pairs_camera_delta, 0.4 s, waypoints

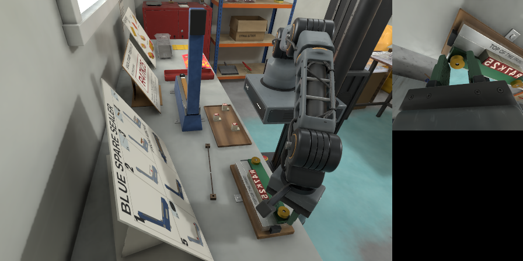R 204 185 511, -3 80 60, -73 -43 53, 34. Base. Camera 511, 3 -79 -61

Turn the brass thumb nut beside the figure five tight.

position x=+0 y=+0 z=+1 rotation rx=+0.4 ry=-8.0 rz=-6.0 grip=-34
